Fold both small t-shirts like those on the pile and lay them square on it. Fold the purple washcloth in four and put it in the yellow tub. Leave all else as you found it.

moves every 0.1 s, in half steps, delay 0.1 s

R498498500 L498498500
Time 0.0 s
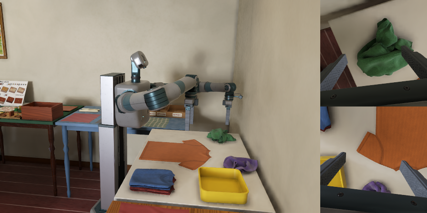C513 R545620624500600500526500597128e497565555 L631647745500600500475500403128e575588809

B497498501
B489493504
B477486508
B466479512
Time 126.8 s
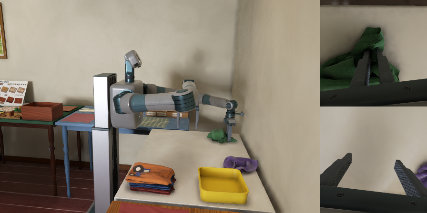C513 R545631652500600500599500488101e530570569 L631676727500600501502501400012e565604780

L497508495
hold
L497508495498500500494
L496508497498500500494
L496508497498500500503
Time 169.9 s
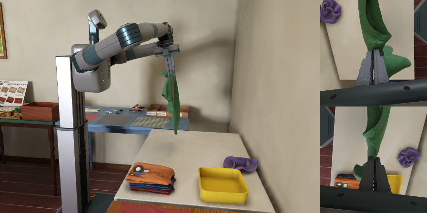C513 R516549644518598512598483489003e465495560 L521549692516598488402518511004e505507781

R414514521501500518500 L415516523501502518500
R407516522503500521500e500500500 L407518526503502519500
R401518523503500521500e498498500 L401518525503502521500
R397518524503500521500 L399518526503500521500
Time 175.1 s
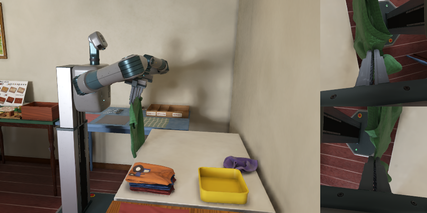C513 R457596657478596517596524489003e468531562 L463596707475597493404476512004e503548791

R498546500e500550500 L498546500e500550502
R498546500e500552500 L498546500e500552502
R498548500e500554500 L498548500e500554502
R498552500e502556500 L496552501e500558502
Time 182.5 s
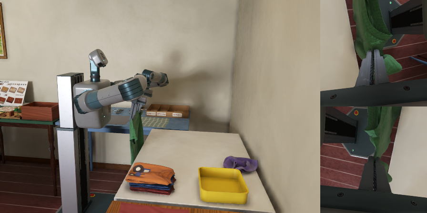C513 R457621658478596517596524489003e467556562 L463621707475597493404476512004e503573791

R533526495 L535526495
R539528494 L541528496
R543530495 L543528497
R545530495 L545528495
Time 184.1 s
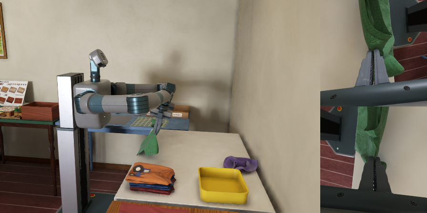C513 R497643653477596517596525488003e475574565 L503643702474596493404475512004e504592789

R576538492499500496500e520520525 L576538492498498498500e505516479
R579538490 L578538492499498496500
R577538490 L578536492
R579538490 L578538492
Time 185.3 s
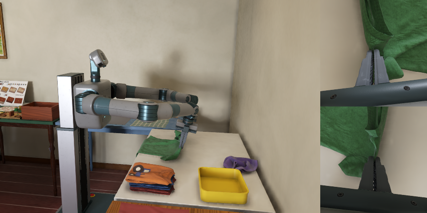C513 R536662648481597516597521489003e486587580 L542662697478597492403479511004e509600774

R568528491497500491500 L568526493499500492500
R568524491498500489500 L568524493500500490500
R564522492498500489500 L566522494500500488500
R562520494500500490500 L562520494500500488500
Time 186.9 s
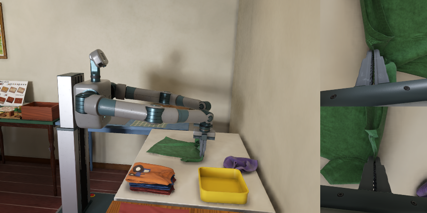C513 R569674644498599514599504488003e494595598 L575674693495599490401496512004e511603754

hold
R506502499499500496500 L502500500501500496500
R514504498499500492523 L506502499499500492522
R521506497498500488500 L514504498498500486500
R521502497499500484524 L516502499499500484513e500500510
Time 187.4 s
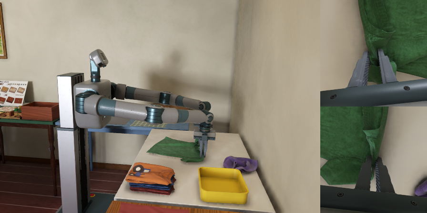C513 R571674644500599514599501488024e494595598 L576674693498599489401499512026e511603754

R518500499497500481500 L518500499499500482500e500500512
R519498497497500481500e496494487 L518498499499500482500e498500514
R523498498497500479500 L522498500497500481500e498504514
R531498497499500480500 L530498503497500479500e498502514
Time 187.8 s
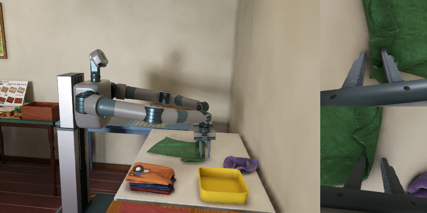C513 R575675643511599512599491488034e493595595 L580675693508599489401510512035e511603758

R537498498498500477500 L540498506498500477500
R541498496498500477500 L543496507498500477500
R543494497498500477500 L545494507498500477500
R541488494499500482500 L541488507497500481500
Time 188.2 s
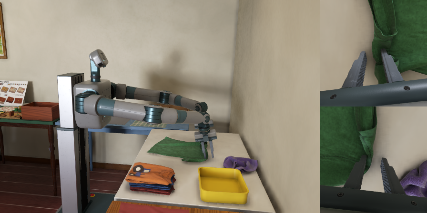C513 R581675642523597510597478489034e492594594 L587675694521597487403522511035e511603761

R535470495500500488500 L536472506498500488500
R525450496499498494500 L527452506499498494503
R506432499498492498500 L513440506500496500500
R482424499496486501500 L498440510502492502503
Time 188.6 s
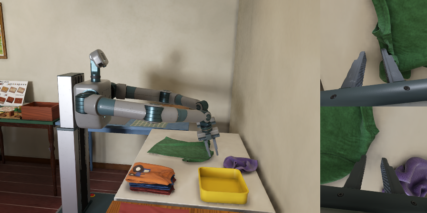C513 R588670642530595510595471489034e492593594 L593670695527595486405529511038e511602761

R458422499495480505500 L486444514501490506500
R438424498493476507500 L478444521501488506500
R422430496493474507500 L473444528501486508500
R410438496493472507503 L469444531501486508504
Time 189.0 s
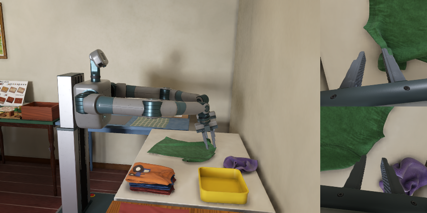C513 R581657641526596510596473502034e491585590 L591660697525596488404526505039e511596762

R398448494493472507500 L464444537503484509500e498466524
R388454492493470507500e465462440 L461446540502484511500e497466530
R382462491493470509500e463466441 L456450546502484511500
R376466490493468509500e462470443 L454454549502484511505
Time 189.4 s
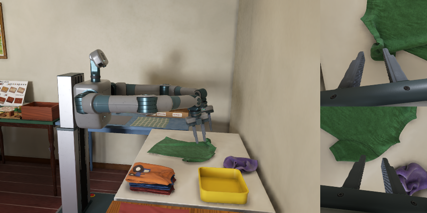C513 R564648640522597510595477519037e485577579 L586651703521597492402521496043e510591768

R374474492492468511500e462474447 L451456551502484511500
R370478491492468511500e461478449 L449458555502484511500
R368482491492468511500 L447462554502484511500
R368484491493468509500 L446464556502484511505
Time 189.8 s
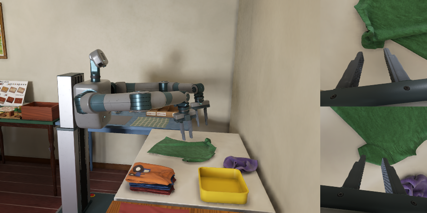C513 R542644639515598509591482538037e478572569 L577644712516599495402515487048e508586777

R370486491493468509500 L446468556502482511500
R370490491493468509500 L445470556500482510500
R371494494492468511500 L445474556500484510500
R375494494492468511500e474490474 L446476556502484511504
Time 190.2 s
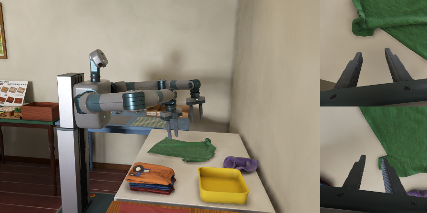C513 R520642637510599507583488555037e471569561 L568638722511599497403510477053e505584786

R379496497493470509500e477486480 L447480554502484511500
R383496496493472509500 L449482551502484511500
R387500498493474509500 L450484549500486510500
R393498499493474509503 L452486547500488510503
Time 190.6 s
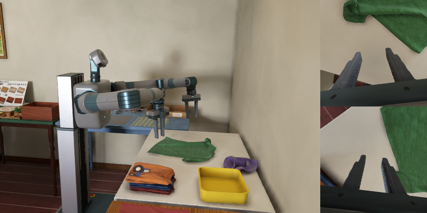C513 R500641636505600503572494569037e466567556 L560635731506600499405505468057e502582795

R400500502493476507500 L454490545503488509500e480492535
R411500502495478507500e496490499 L457494540503488509500
R439500502497484506500e500492502 L471496528
hold
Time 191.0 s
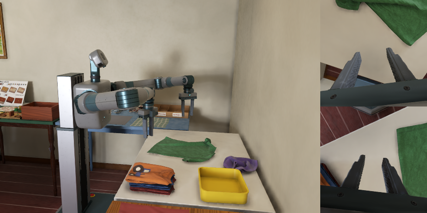C513 R483641637501600500562500579040e464566555 L552634739501600500408501461060e498581802

R490500500500498502500
hold
R498498500
L496498499
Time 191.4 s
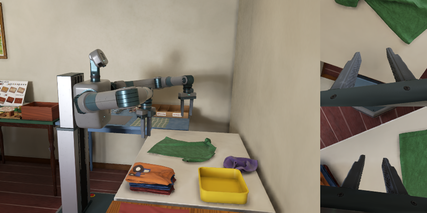C513 R481641637500600500560501580040e464565555 L552634740500600500408500460060e497581804

hold
hold
hold
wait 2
R520502499500498500504 L507504493498502498503
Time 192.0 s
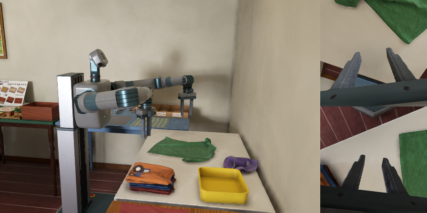C513 R481641637500600500560501580040e464565555 L551634740500600500408500460060e497581804

R543506497500494500509 L519512485497506495507
R570512495500490500500 L530520476495510495500
R584516493500488500507 L539526474495512493505
R596518493500488498500 L541528470493514493500
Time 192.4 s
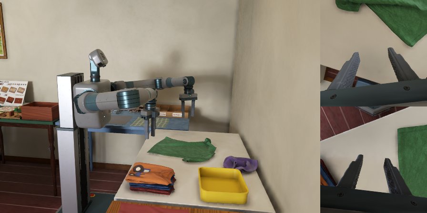C513 R489642636499600500557501582056e465566555 L555636737502600498407501464072e498582802

R605516492500486498507e526516524 L546530467491514491506
R611518491500486498500 L548530465491516491500
R613518492500484498507 L550534463491516491505
R615518492498486498500 L550532463491516491500
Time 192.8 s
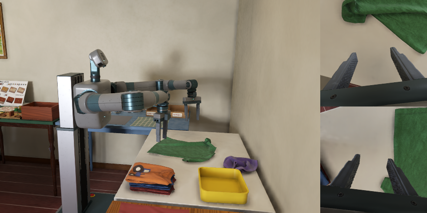C513 R508646635499600500550501587070e469570559 L563642732506600493404504472083e500586798

R613518492498486498505 L548532465493514491504
R606516493498486498500 L544530464493514491500
R598514493500486498504e534514542 L542528468493512491503
R584512493500488498500 L537524471493512493500
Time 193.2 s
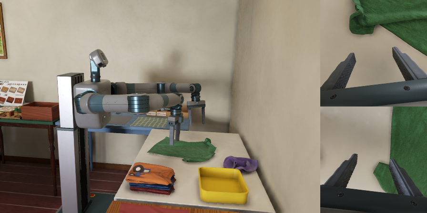C513 R527649633499600499542501591079e475574565 L572648725509599488402507481090e503590792

R570510495501490496500 L530520478495510493500
R545506497 L518510487
hold
hold
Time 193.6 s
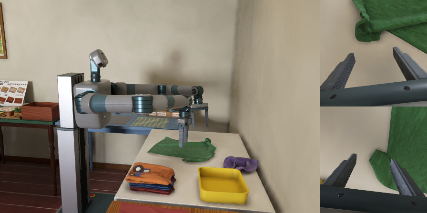C513 R538651633499600500537501593079e480575571 L577651722512598485402510486090e505592788

hold
hold
hold
L496500499
B501502499
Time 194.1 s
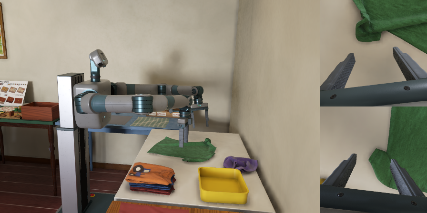C513 R539651633500600500537500593079e480575571 L577651722512598485402510486090e505593788

R496498497 L492498499 B501504498
R496498497500498500500 L492498499498498500500 B502505496
R496498497 L490498500 B502506496
R495498495 L488496498 B502508495
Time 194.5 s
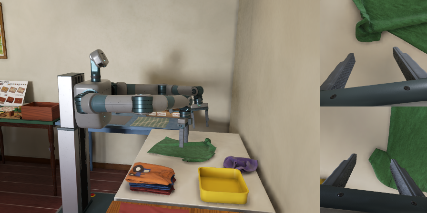C513 R539651633500600500538500593079e480575572 L577651722512598485402510486090e506593789

R495498495500498500500 L486498498500498500500 B503509495
R493496495500496500500 L484498499 B503510493
R493498495 L482498497500496500500 B504511493
R493498493500496500500 L482498497500496500500 B504512492
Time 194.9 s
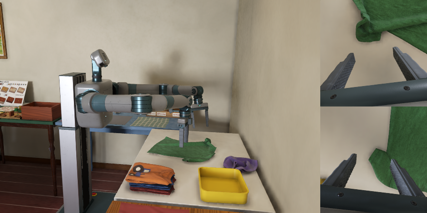C513 R539651633500600500537500593079e479575573 L577651722512598484402510486090e508593792

R493498493500496500500 L480496497500496500500 B505513492
R493498491500496500500 L480498499500496500500 B505514491
R491498491500496500500 L478498497500496500500 B505515490
R491498491500496500500 L476498498500496500500e499496504 B505516490
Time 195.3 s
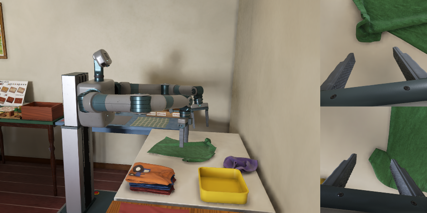C513 R539651632500600500537500593079e477576574 L577651722512598484402510486090e512593796

R491498491500494500500 L476498496500494500500 B505516490
R491498491 L474498496 B505517490
R491498491500494500500 L476498496500494500500 B505517489
R491498491 L474498496 B506517489
